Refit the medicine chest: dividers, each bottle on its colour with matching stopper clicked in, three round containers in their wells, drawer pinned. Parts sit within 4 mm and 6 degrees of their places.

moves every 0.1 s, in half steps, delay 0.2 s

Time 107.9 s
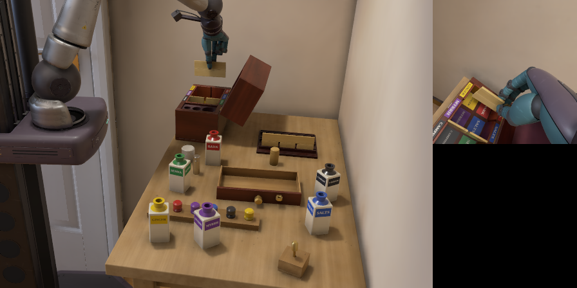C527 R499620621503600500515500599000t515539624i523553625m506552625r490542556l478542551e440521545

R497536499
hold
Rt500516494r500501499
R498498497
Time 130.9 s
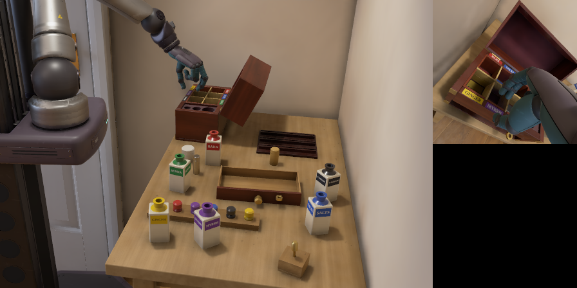C527 R483633617501600500598499481034t515522625i523571625m506572625r490540566l478540559e390533583

hold
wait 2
R499500498t500503500i500499500m500499500
R499514498t500507500i500496500m500495500
R499528498
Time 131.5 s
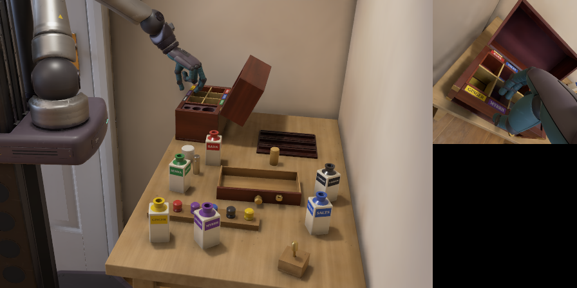C527 R483634617501600500598499481034t515523625i523571625m506571625r490540566l478540559e390533583

R499538498t500506500i500496500m500495500
R499538498t500505500i500496500m500495500
R499526498t500504500i500496500m500495500
Rt500505500i500495500m500495500
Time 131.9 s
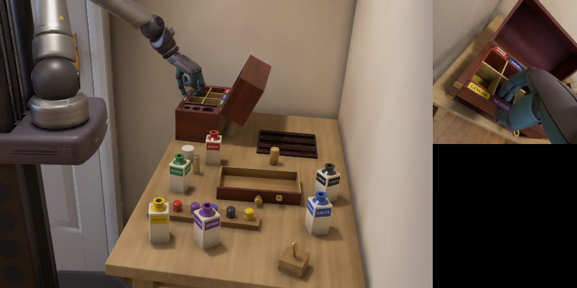C527 R483639617501600500598499481020t515530625i523566625m506565625r490540566l478540559e391536587

Rt500505500i500495500m500499500
Rt499500500i500495500
Rt501513495i499495498m500493497r500500499l501500499
Rt502526489i498488495m499486494r500500497l501500498
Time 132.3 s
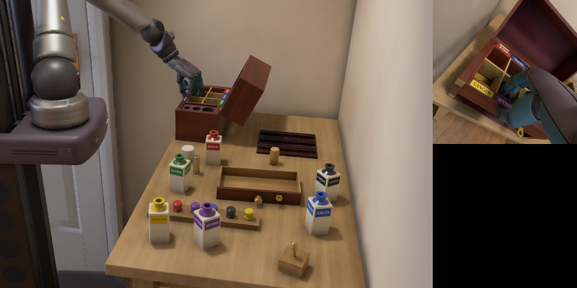C527 R483641617501600500598499481015t515532625i524562626m506563626r490540566l478540559e391537587

Rt504536482i497483493m499482491l501500497
Rt504534483r500500497
Rr500500497l501500498
R502500496l501500498
R511500491r500500497l500500498
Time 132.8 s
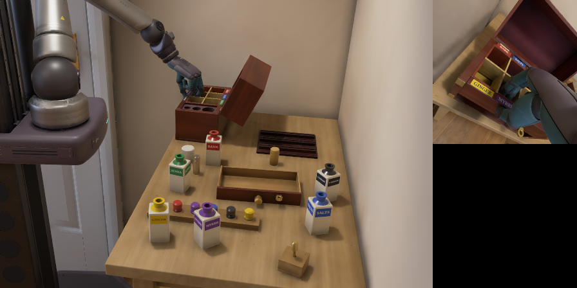C527 R483641617501600500598499481012t515535624i523562625m507562625r490540562l479540556e391537587

R521500484
R530498476t504534483r500501497l500500498
R537498472i498486494m498486493l500501498
R543500468
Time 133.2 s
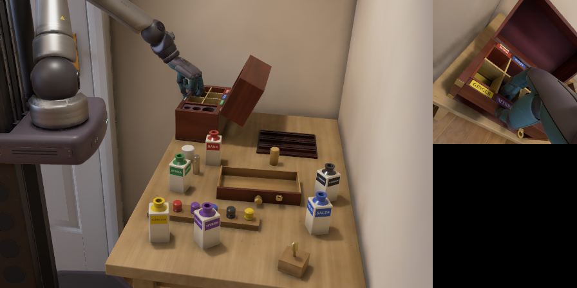C527 R484641616500600500598500482012t516531624i523558624m507558624r490540559l479540553e393536587

R547504466t504538482m499487493r500501498l500501498
R549506462
R551508461m500491495r500501499l500501499
R545506467r500502499
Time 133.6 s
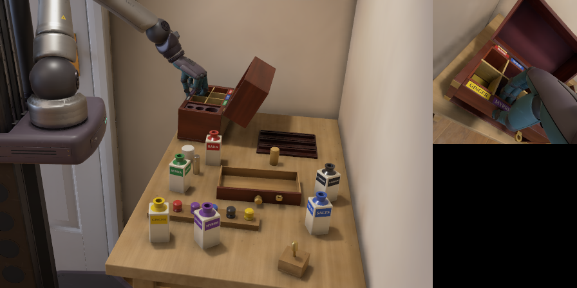C527 R489640613500600500598500482012t519528625i522555623m506555622r490541557l478541551e398535587

R538500471i499490496m499490495
R538500471
R540500470
R538502471
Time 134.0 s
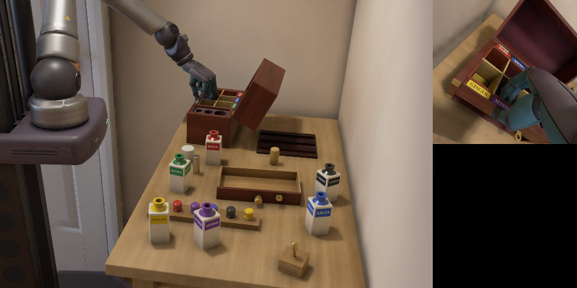C527 R496641609500600500598500482012t519528625i522555623m506555622r490543556l478542551e403535587

R535502473
R527502478
hold
R506500491
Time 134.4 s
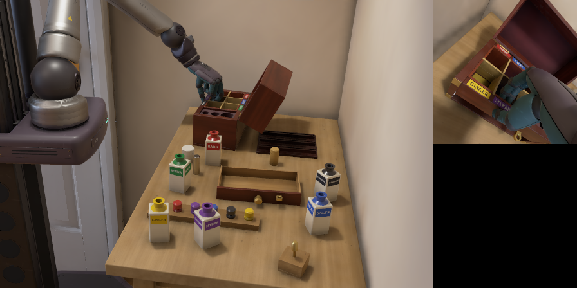C527 R500641606500600500598500482012t519528625i522555623m506555622r490543556l478542551e407534587

R500500496
R498500497
R500500496
hold
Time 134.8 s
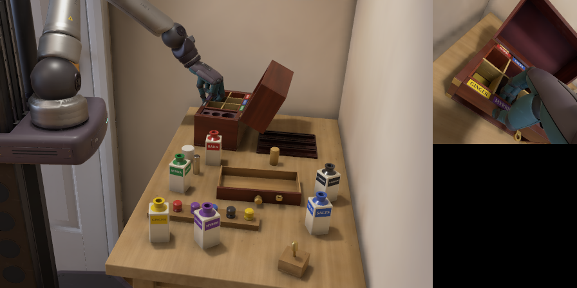C527 R500641606500600500598500482012t519529625i522556623m506556623r490543556l478542551e406535587

Rt501539483i499488495m499488494
hold
hold
R499500498500500500500
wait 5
Ri497486494m499487493
hold
Rt500527490i499490496m500491495
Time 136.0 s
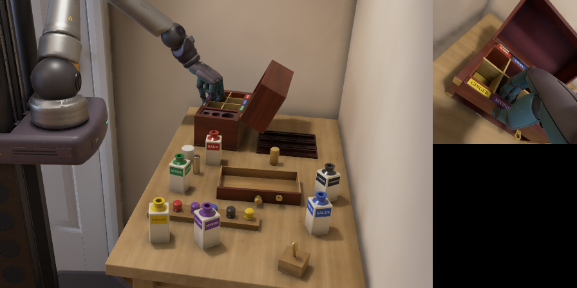C527 R500641606501600500598499482011t519530625i523557624m506556623r490543556l478542551e406535587

Rt500508498i500497499m501497499
Rt501499500i501501500m501501500
Rt500497500i501503500m500503500
Rt500495499i501505500m500505500
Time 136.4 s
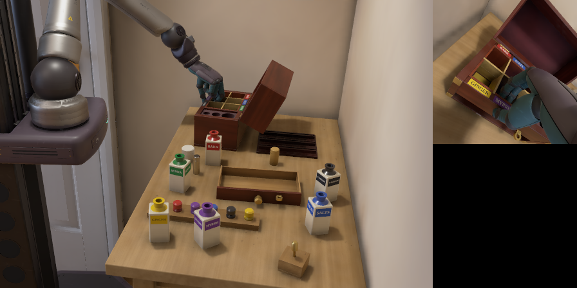C527 R500641606501600500598499482014t519529625i522558624m505557623r490543556l478542551e406535587

R499498498t498495499i501510501m501509501r500499502l500500503
Rt497497499i500507501r500498506l500499504
Rt497500500i500503501m501504502r500498504l501498506
Rt498502500i500500501m500501501r500497504l501499503
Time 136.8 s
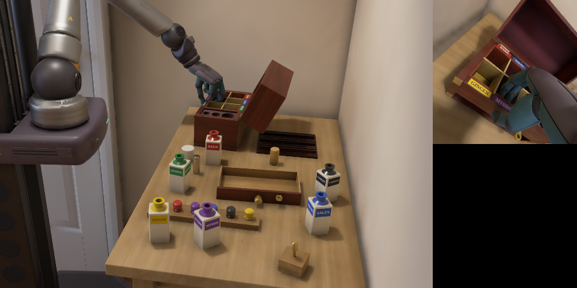C527 R500641606500600500598500482028t518524624i524567624m506566624r490542558l478541553e406535587

Rr500498503
Rt499502500r500499503l500500502
hold
Rr500500502
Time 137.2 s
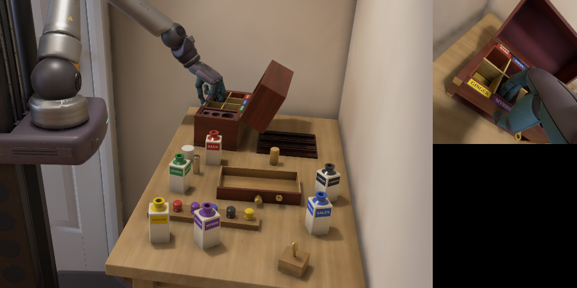C527 R500641606500600500598500482026t516526624i524567625m506567625r490539563l478540557e406535587

Rr500500502
Rt500499500i500501500m500502500r500501501l500499501
R501484497t500488500i500512500m500512500r500501501
R502462496
R504438491t500491500
R504424483l501500500
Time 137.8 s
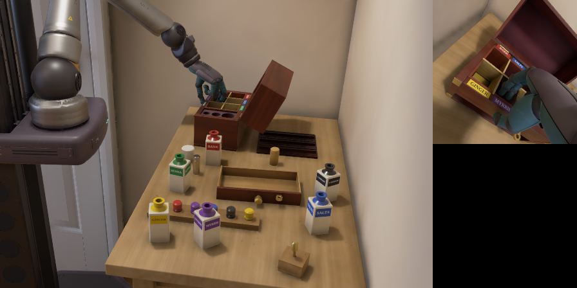C527 R500639606500600500598499482043t515518625i524576626m506576625r490540566l478539559e405534586

R508418460
R514418432
R520432402
R525450382
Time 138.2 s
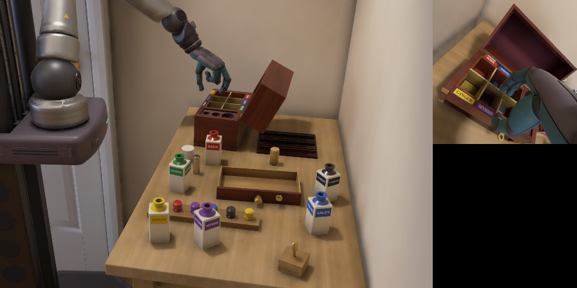C527 R502623598501600500598499482049t515515624i524579626m506579625r490540566l479539559e404526576

R527472371
R528488366
R528502366
R527508364500498500500
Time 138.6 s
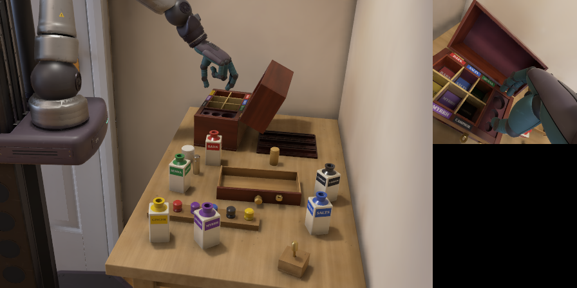C527 R506619579500600500598500482049t515515625i524579626m506579625r490540566l479539559e407519562

R526514365
R526516365
R521518366
R517518366500500500500
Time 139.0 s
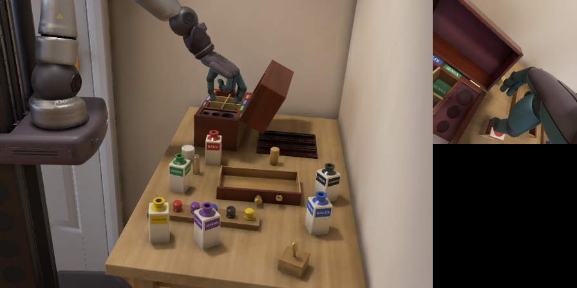C527 R511621556500600500598500483049t515515625i524579626m506579625r490540566l479539559e413516552

R511516368500498500500e536494444
R503514370e530496446
R496512375e522496446
R488512377499498498500e516496440
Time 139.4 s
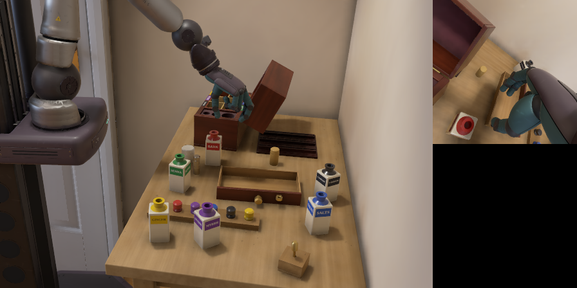C527 R514624533500600500599500483049t515515625i524579626m506579625r490540566l479539559e420514542

R482510379e512496440
R470510374500496500500e504498443
R459510372e500498448
R447508372500496500500
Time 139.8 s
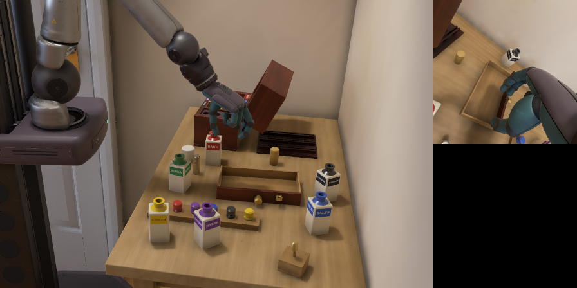C527 R510627510500600500599500485049t515515625i524579626m506579625r490540566l479539559e422514531

R436506377499496498500
R425504382499496498500
R415502388499496498500
R411502393498496501500
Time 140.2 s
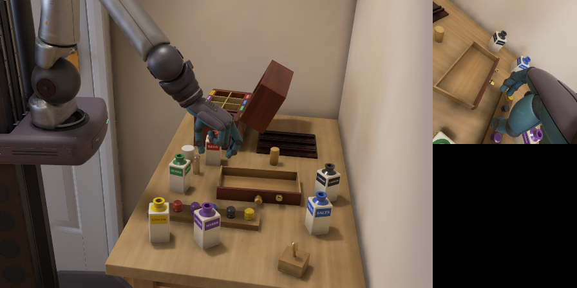C527 R501628491500600501599500487049t515515625i524579626m506579625r490540566l479539559e421513524

R409504397498496501500
R407510398500494500500
R412516402
R426524417500496500500
